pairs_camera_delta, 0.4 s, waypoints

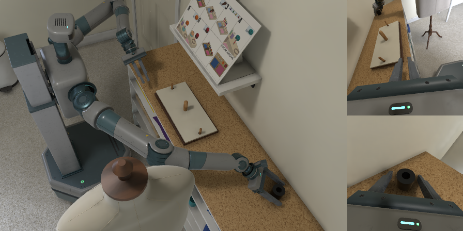R 474 347 1437, 77 57 28, -34 74 -58, 90. L -152 -191 1742, 43 90 12, -89 44 -11, 18. Base. Camera 1357, 3 -61 -79

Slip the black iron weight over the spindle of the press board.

R: position x=+0 y=+0 z=+1 rotation rx=+0.1 ry=-0.2 rz=+0.1 grip=-44 | L: position x=+0 y=+0 z=+0 rotation rx=-0.1 ry=+0.1 rz=-0.1 | base forward=+0 left=+0 turn_left=+0.0
